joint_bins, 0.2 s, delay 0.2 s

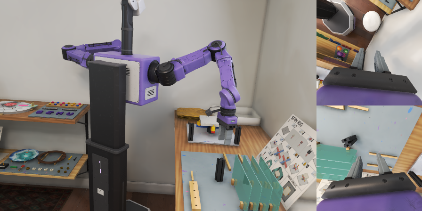R joints 124 35 -90 121 94 -70 -92, 11 -601 172, 1 0 -100, 65 76 0, 43. L joints 153 84 39 124 -38 -119 34, 393 351 293, 0 0 -100, 71 71 0, 33. Torso joints 805. Base. Camera -1137 -930 666, 82 49 -29, 53 -85 5

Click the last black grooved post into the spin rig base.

127 141 129 120 132 129 121 115 128 128 128 128 128 128 128 90 128 128 128 128
